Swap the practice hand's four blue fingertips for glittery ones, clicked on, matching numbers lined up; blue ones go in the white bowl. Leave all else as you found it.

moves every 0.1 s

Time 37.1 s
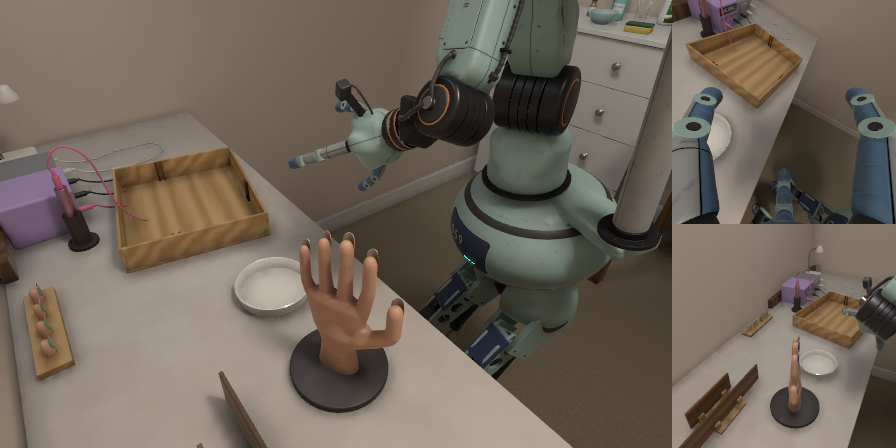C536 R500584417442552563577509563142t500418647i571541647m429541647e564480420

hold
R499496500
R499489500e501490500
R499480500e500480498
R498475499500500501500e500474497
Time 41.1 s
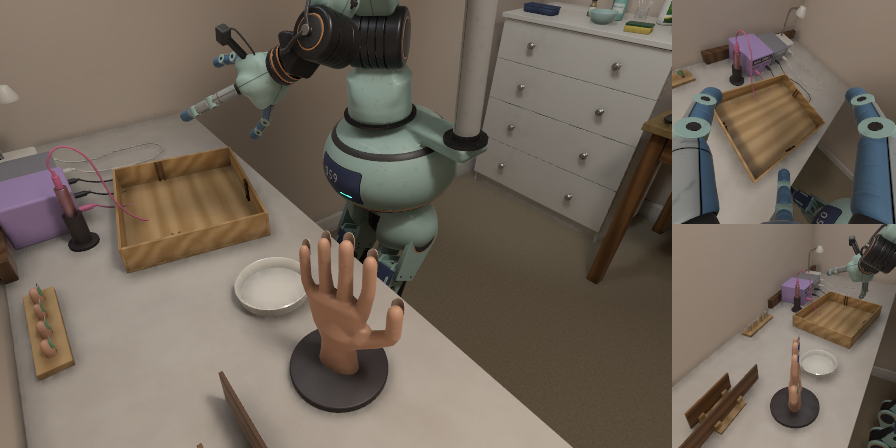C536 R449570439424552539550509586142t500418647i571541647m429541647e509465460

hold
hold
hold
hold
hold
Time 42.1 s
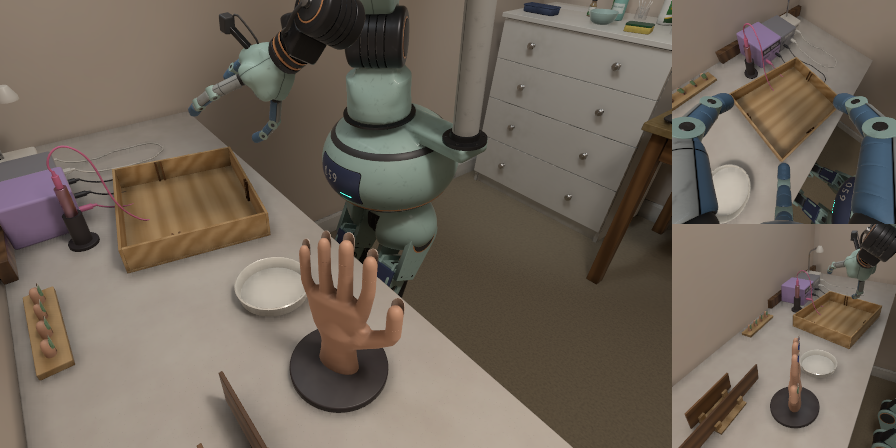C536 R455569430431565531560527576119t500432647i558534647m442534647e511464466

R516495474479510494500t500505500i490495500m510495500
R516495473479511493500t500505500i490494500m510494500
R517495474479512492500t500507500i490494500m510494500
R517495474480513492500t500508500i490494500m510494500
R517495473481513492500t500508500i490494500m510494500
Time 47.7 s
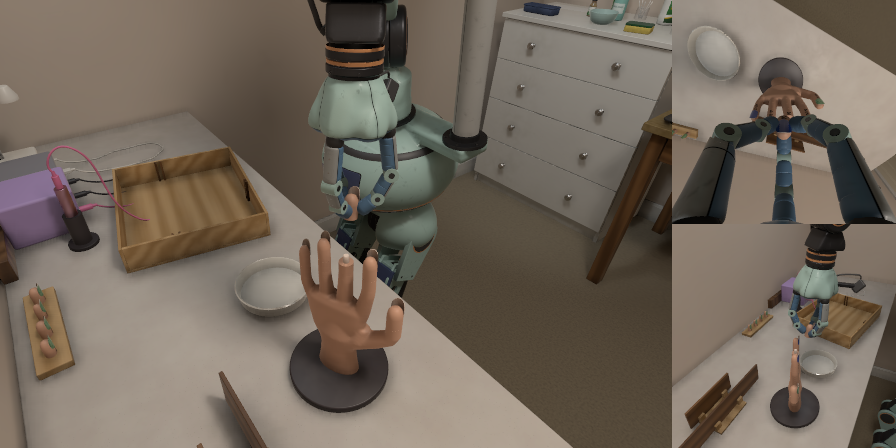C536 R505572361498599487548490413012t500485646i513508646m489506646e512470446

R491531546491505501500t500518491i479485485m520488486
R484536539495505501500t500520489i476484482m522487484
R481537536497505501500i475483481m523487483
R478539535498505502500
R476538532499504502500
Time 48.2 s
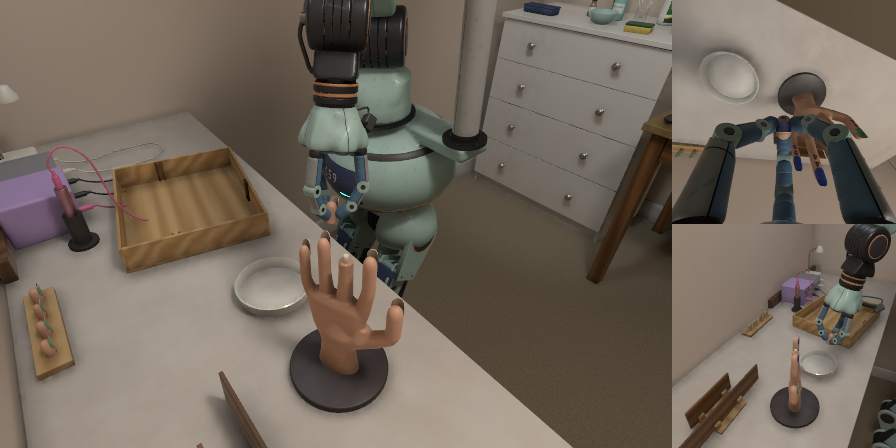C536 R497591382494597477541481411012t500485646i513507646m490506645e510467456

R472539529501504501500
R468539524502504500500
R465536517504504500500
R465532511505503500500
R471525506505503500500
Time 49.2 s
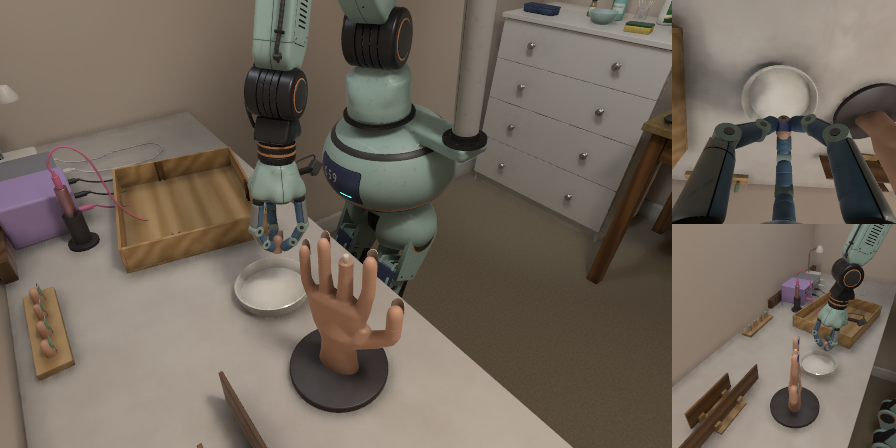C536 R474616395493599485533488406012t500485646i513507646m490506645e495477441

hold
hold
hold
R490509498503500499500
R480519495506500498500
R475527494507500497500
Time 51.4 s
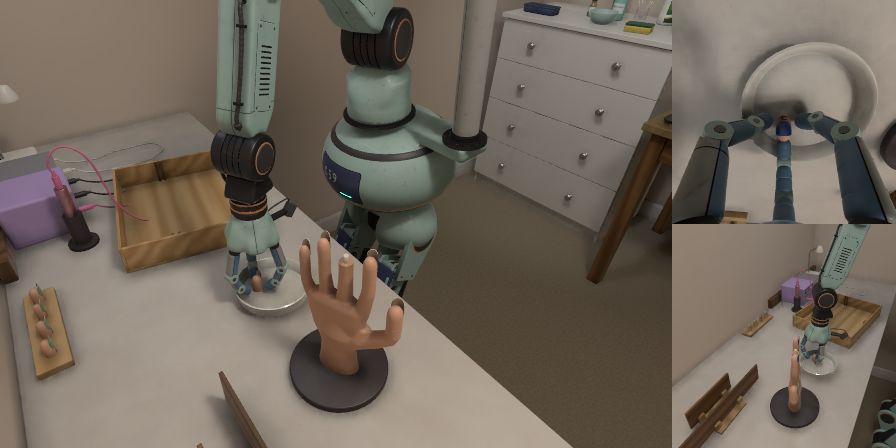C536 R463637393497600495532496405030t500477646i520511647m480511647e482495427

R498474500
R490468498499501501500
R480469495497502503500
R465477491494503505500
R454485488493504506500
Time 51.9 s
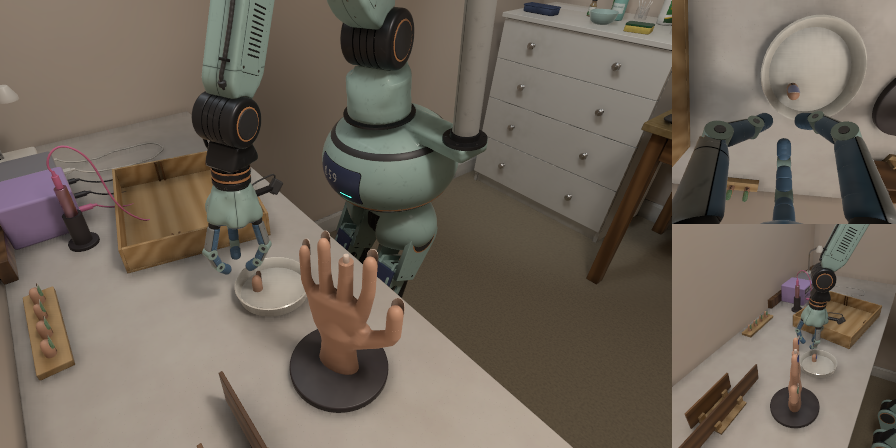C536 R454622391492599490530493405030t500477646i520511647m480511647e484486435

R449490486493504506500
R448492486494504505500
R447494486495505505500
R447495486496505505500
R447495486496505505500
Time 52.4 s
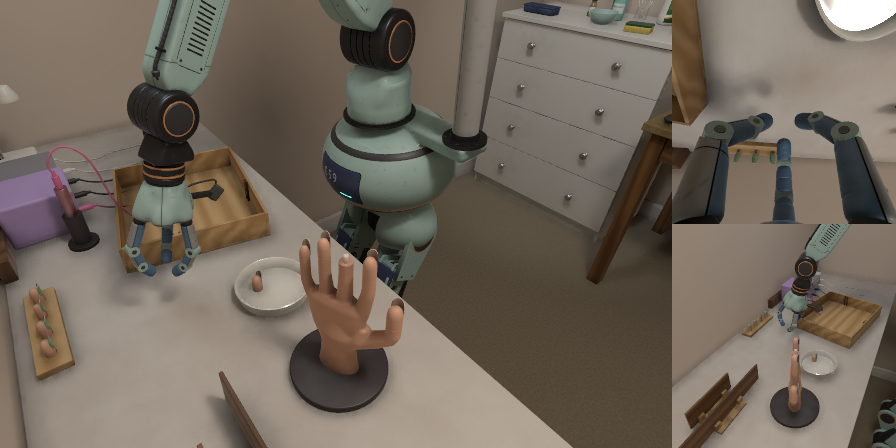C536 R426618384482597481523486404030t500477646i520511647m480511647e474491437

R447495486496505505500
R447496486496505505500
R448498486497504505500
R449500486497504504500
R454502487498504504500
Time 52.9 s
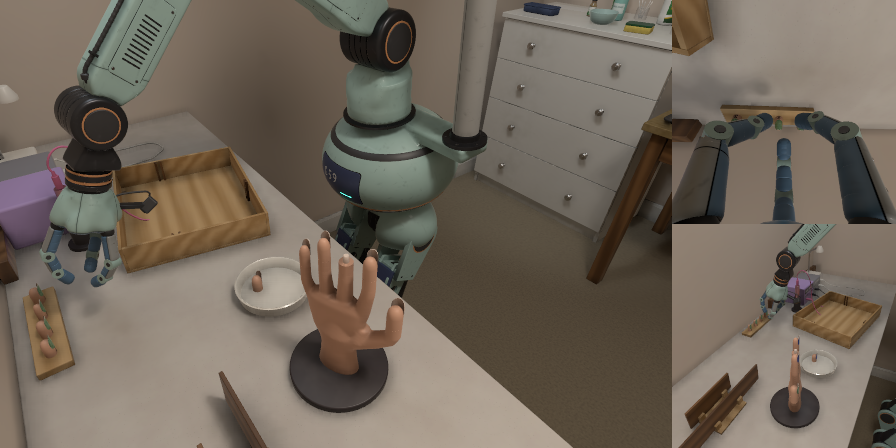C536 R397616377474594477516481403030t500477646i520511647m480511647e464502435

R463503490499504503500
R475502493500503503500
R488501496
hold
hold
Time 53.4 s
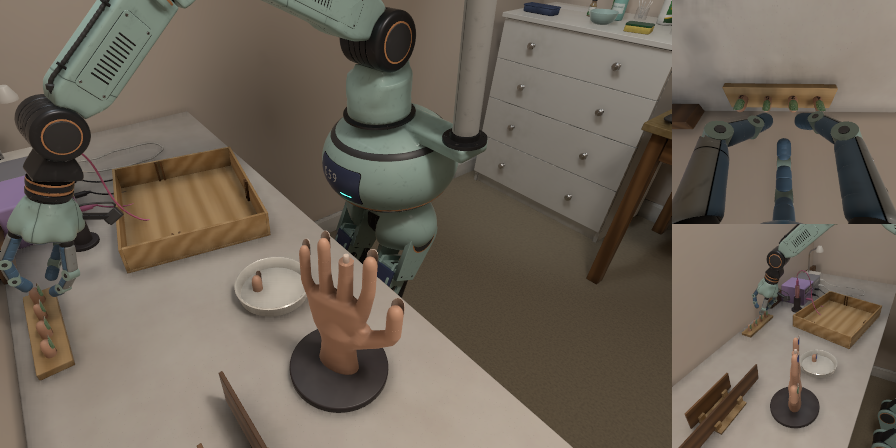C536 R385617374469593478513482403030t500477646i520511647m480511647e459510433

hold
hold
R490504506502499497500
R479508512504499495500
R472511516505499494500
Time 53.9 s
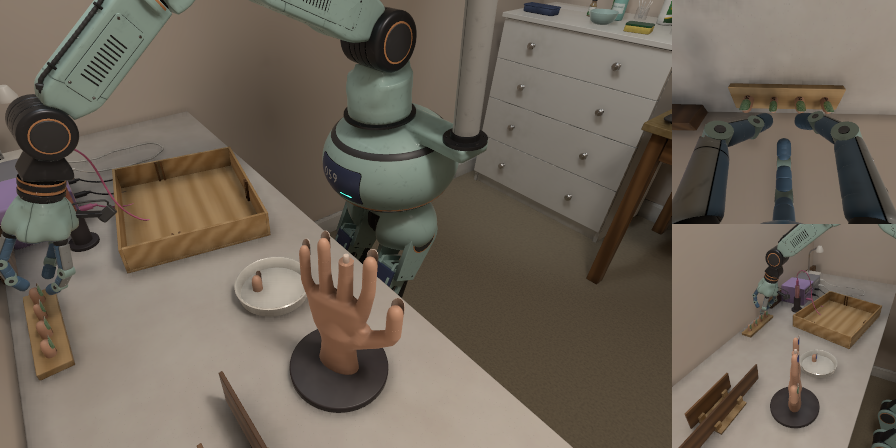C536 R381619376473594481513484402030t500477646i520511647m480511647e456514434

R471511516506498493500
R471513516506498493500
R473515514505498494500
R484519509503499497500
R494522504501500499500t500504500i496497500m505497500
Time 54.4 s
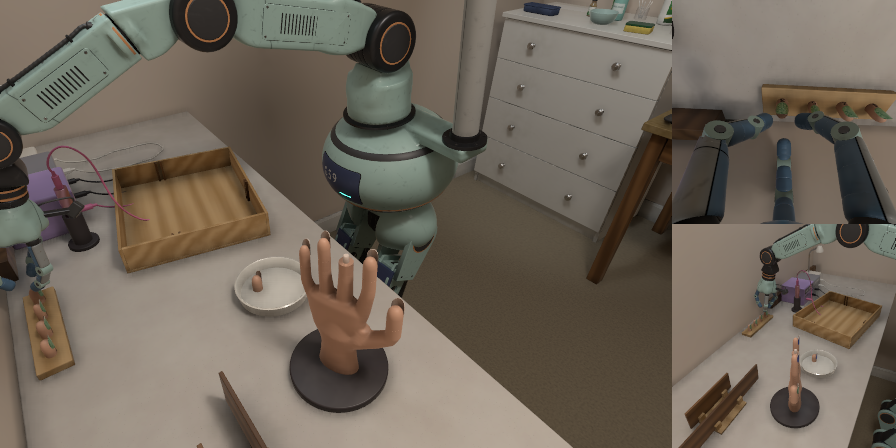C536 R368627384485598489515491402030t500477646i520511647m480511647e446534436

R499521501
R500518500t500504500i496497500m505497500
R500510500t500504500i495498500m505497500
Rt500504500i495498500m505497500
R500500500t500504501i495498500m505497500
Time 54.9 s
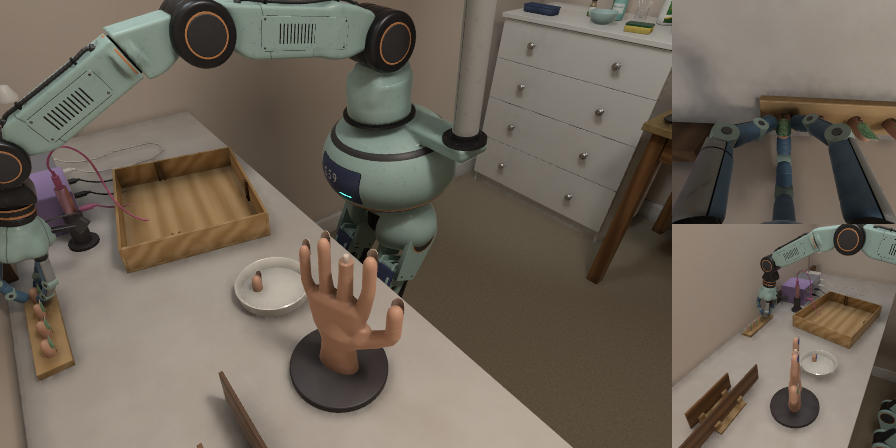C536 R368634385485598489515491401017t500483647i514509647m487507647e445539435

Rt500501500i499499499m501499499
Rt500508496i489493494m511494494
Rt500516491i479487486m520489486
Rt500521487i473484480m526485480
Rt500520488m524486482
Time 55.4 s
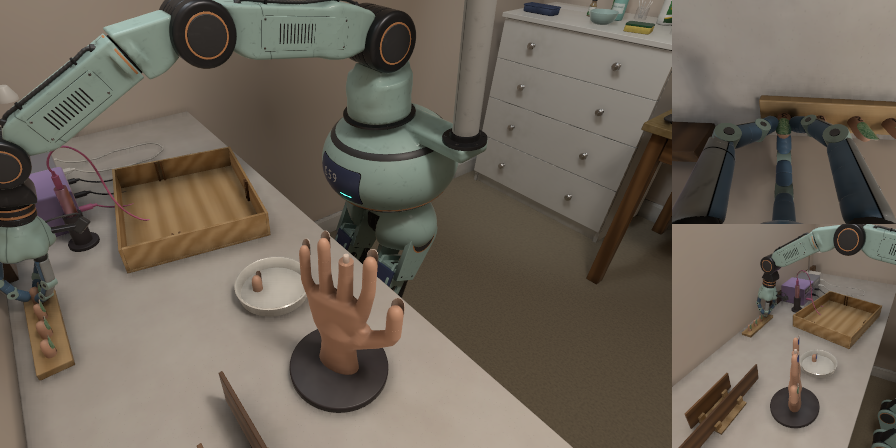C536 R368634385484598489515491401011t500485646i512508646m490506646e445539435

R500499500t500522486i471482477m527485479
R500492500t500524485i469480474m530483476
R501483500t500525484i468480472m530483474
R503473501
R507467499
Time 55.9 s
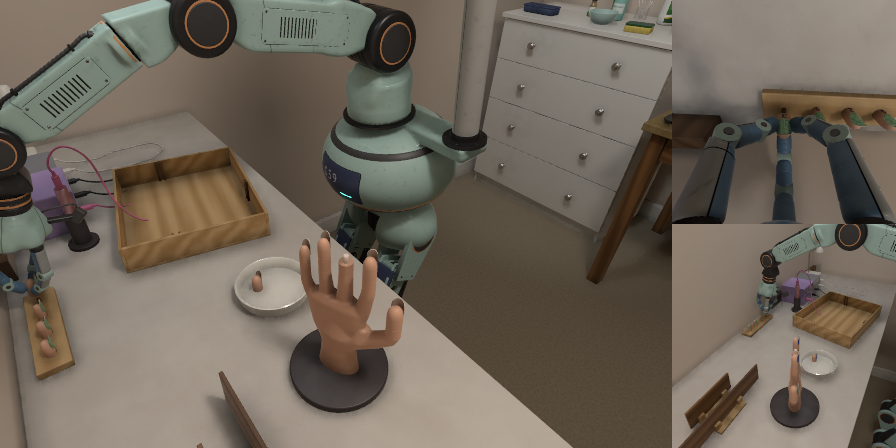C536 R368627385484598489515491401011t500485645i512508646m491506645e446534436

R517463491498498502500
R528465482496497504500
R535467477495497504500
R538469474495496504500
R540471475496496504500i469479472m530483475
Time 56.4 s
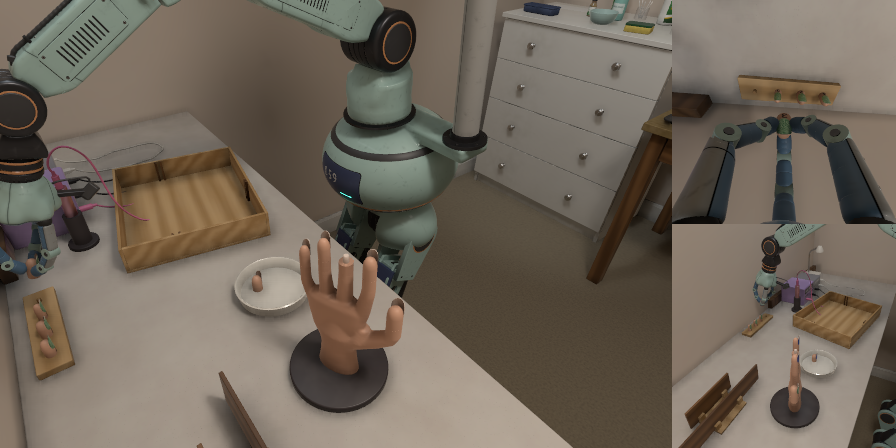C536 R383609375479596481520485403011t500485645i512508646m491506645e457510435

R543473477497496503500
R544475479497496501500
R545476481498496500500
R547477483498496500500
R548478484498495500500
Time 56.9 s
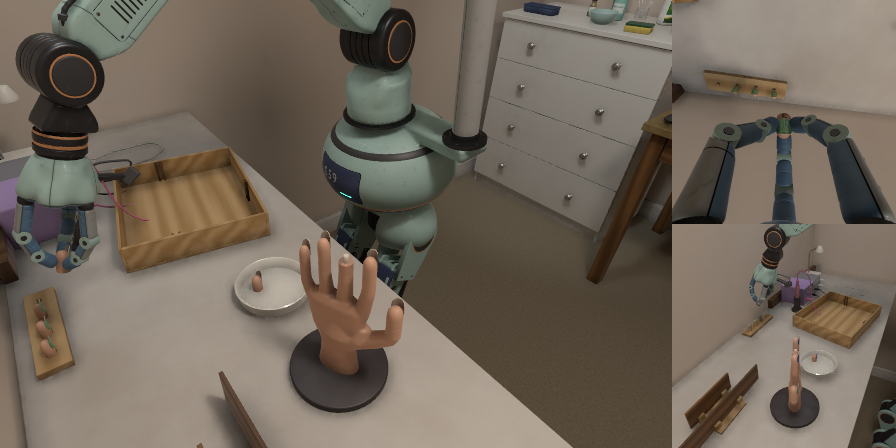C536 R407595363476594475528482406011t500485645i512508646m491506645e473494435

R549480485499495499500
R548481485500496498500
R549481485500496498500
R550481486500495498500
R551481488500495497500
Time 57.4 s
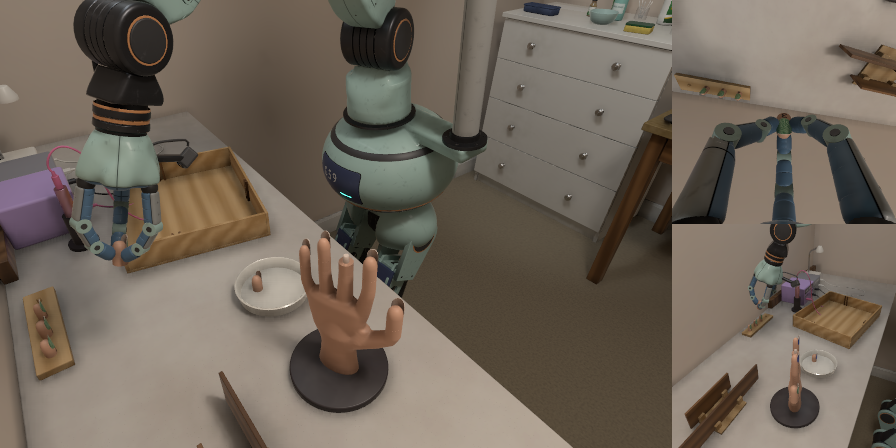C536 R434585355480594472536480409011t500485645i512508646m491506645e487483436

R551482489500495497500
R551482489500495498500
R551483490501495498500
R551484491502495498500
R552484492502495498500i469478472m529483476
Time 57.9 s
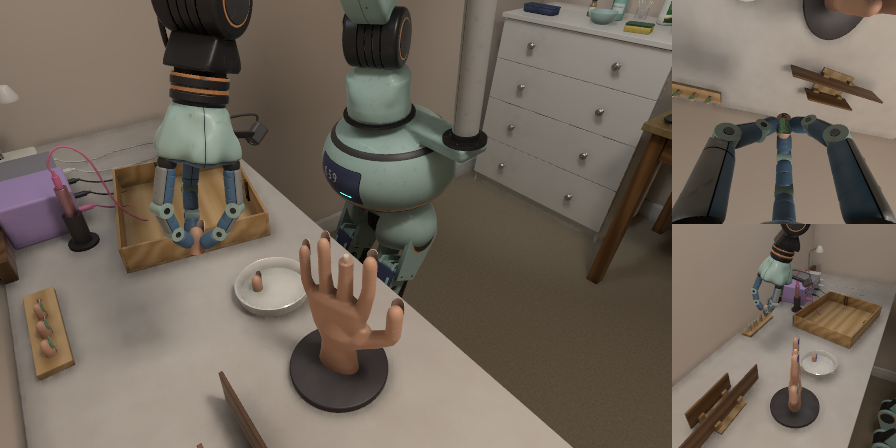C536 R461575349486595471543480412011t500485645i512508646m491506645e499477439

R553485494503496498500
R554486496504496498500
R553489500506496499500
R552492503508496499500
R549495505508496499500
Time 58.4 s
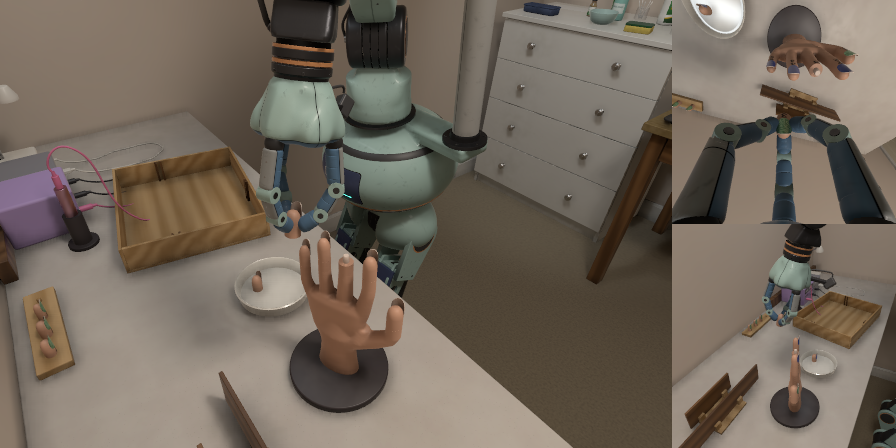C536 R490569348489597479549487414011t500485645i512508646m491505645e509474440

R543500505507496498500
R526508503
R510515501502499499500
R502511501
R500504500
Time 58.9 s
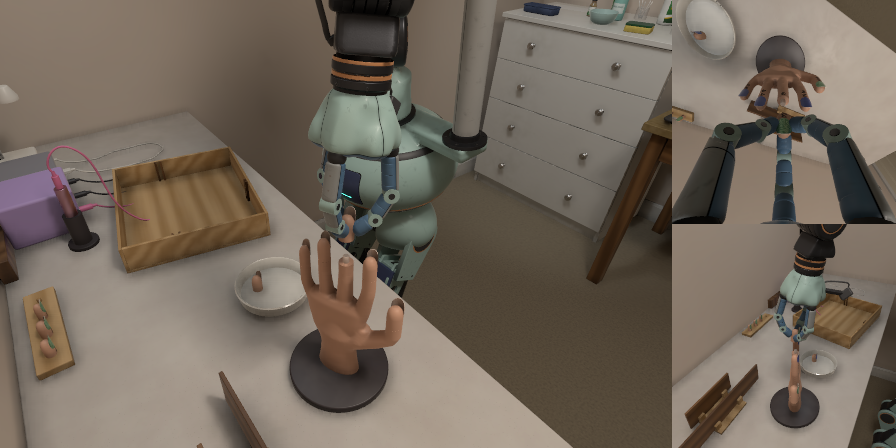C536 R503572349491599486552492415011t500485645i512508646m491505645e513475437

hold
hold
hold
Rt501525484i469477472m528484477
hold
hold
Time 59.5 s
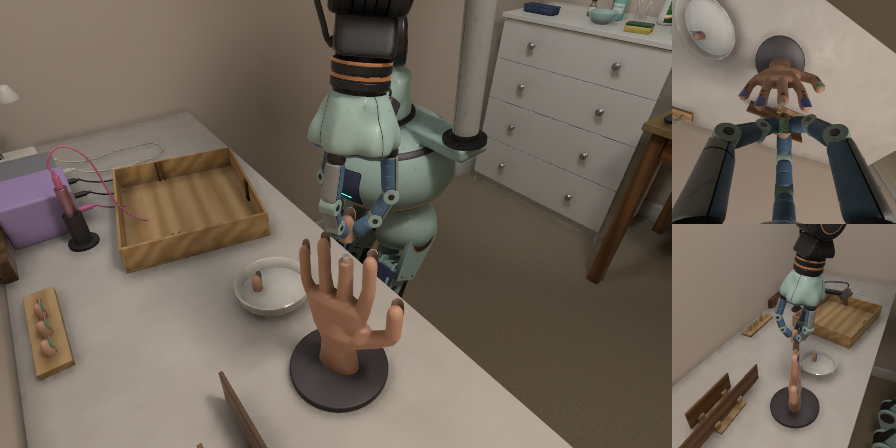C536 R503572349492599486552492415011t500485645i512507646m491505645e513475437

R500508502
R500515503
R499515502
R500512500
R500510500
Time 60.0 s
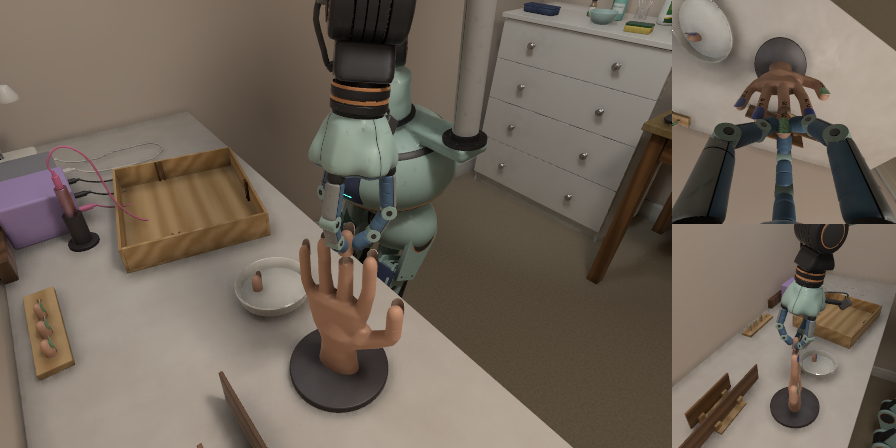C536 R503579350492599486552492415011t500485645i512507646m491505645e512476436

R500508500
R500507500
R500508500
R499509500t501526483m527484478
R499509499
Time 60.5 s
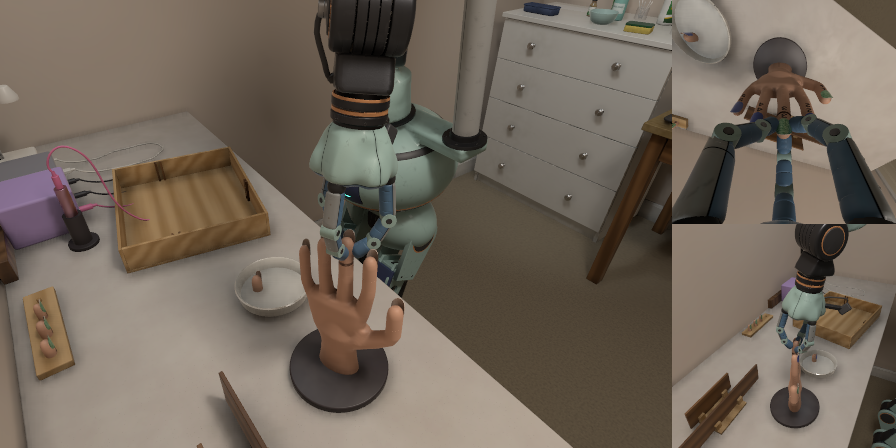C536 R503581350492599485552492415011t500485645i513507646m491506645e512477435

R500511499
R500511499
R500509500
Rt500525485i468481473m530482474
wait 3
R500504500
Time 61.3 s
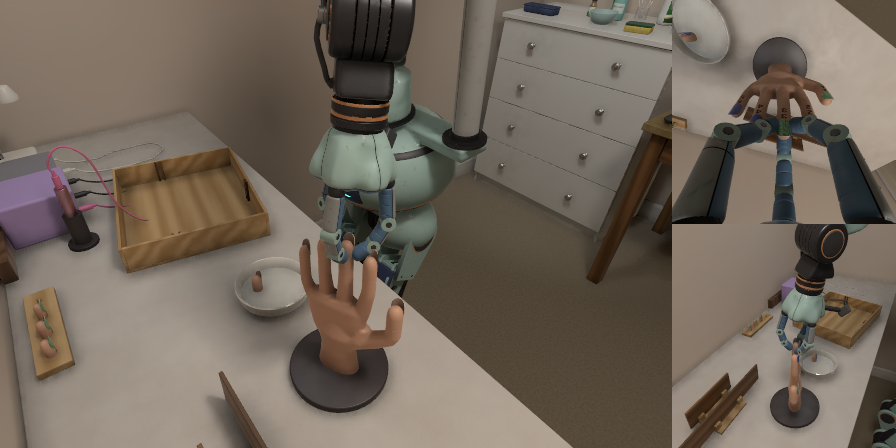C536 R503582350492599485552492415010t500485645i512508646m491505645e512477434

R500500500t500519490i475485482m524486482
R500500500t500507497i490494495m509495495
R500500500t500499500i501500500m499500500
Rt500498500i502501500m498501500
hold
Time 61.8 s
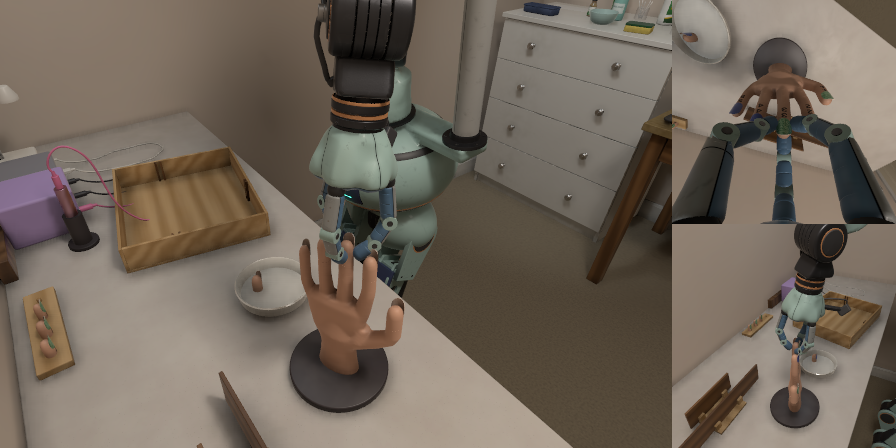C536 R503582350492599486552492415015t500483646i514509646m489507646e512477434

hold
R499499500501500500500
R499489499504501498500
R498479499508500495500t500498500i500501500m499500500
R493475503510495494500t500498499i500500499
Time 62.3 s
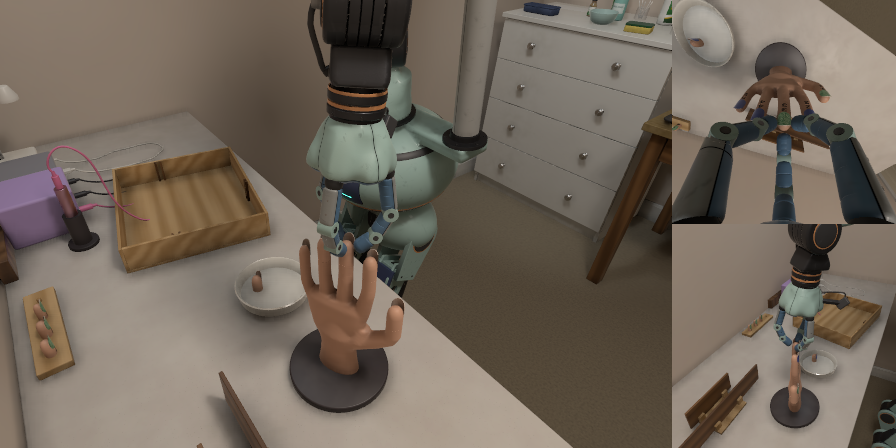C536 R502577350495600491552495415017t500482646i515509646m488507646e512478433

R486478506509491495500i502501500m496502500
R483487507506489498500t500499500i503501500m495503500
R484495507502489499500t500499502i503501501m495503501
R491500505501493500500t500498502
Rm498502501
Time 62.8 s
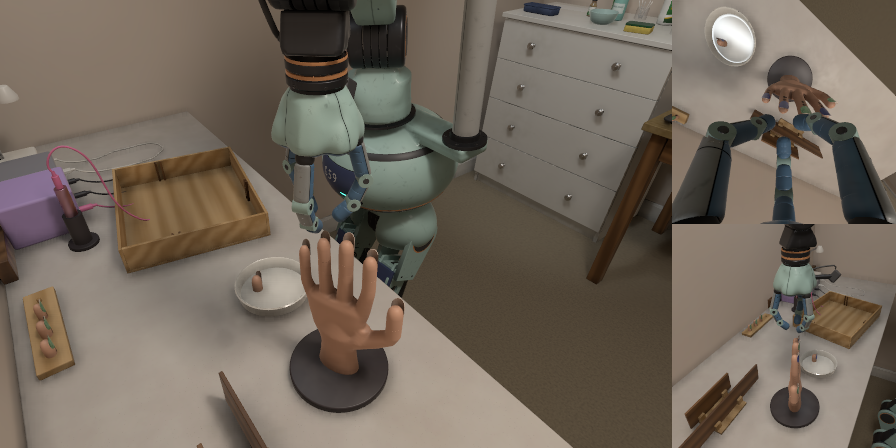C536 R495571353500600500565500424025t500480646i518511646m483510646e508478434

Ri501500500
hold
R500500500
hold
hold
R501509501
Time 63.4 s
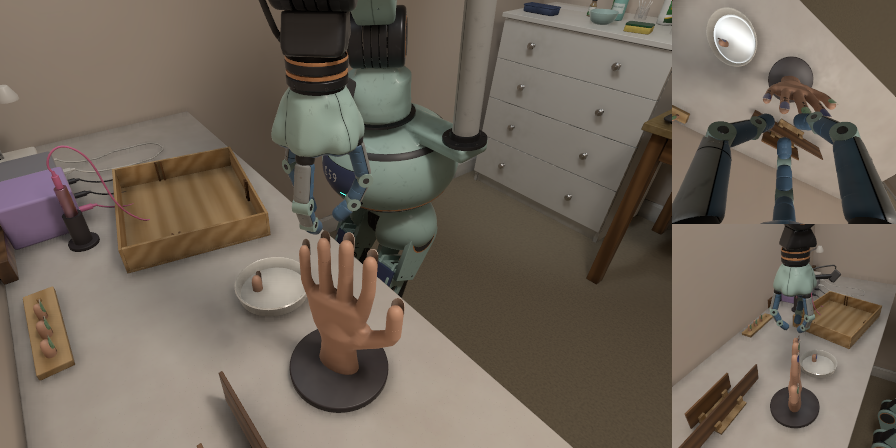C536 R496571353500600500565500424026t500479647i518511647m482511647e508478434

R502519502500501500500
R501523502
R500522501t500505500i496498500m504497500
R500519500
R500517500t500505500i496498500m505497500
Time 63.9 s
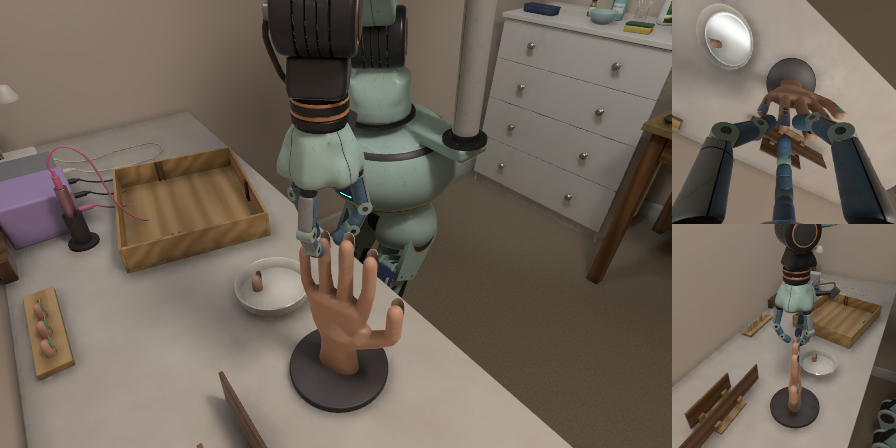C536 R496582354500600500565500424020t500482647i516509647m484509647e508480431

R500510500t500505500i496497500m505497500
Rt500505500i496497500m505497500
Rt500500499i499500500m505497500
Rt500505498i495497497m505497497
Rt500513494i485491491m515491491
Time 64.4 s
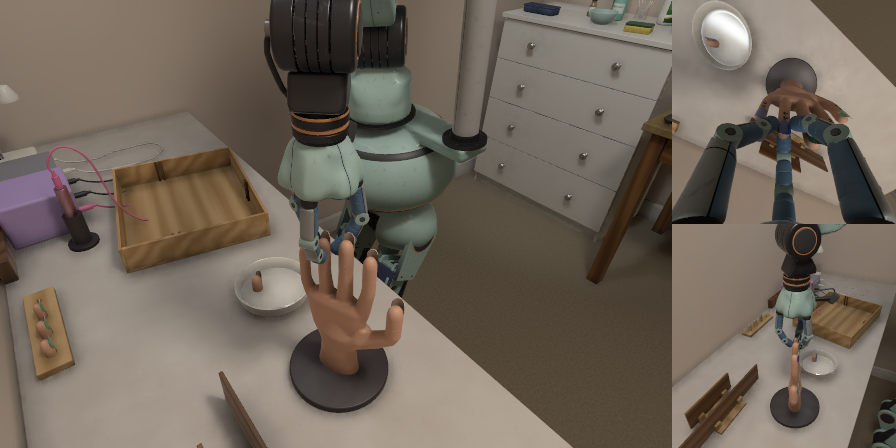C536 R496584354500600500565500424013t500485647i513508647m489506647e507481430

Rt500517491i480488487m519489486
Ri481488488m518490487
Ri483488489m518490488
hold
hold
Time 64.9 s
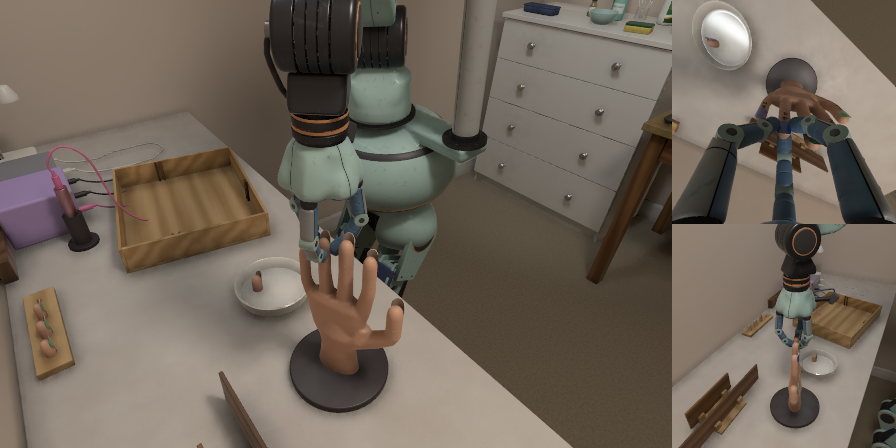C536 R496585354500600500565500424010t500486646i512508646m490506646e507481430

R501499500
hold
hold
R501494500t500519490i479485485m520487485
R501489500t500521488i477484483m522486483
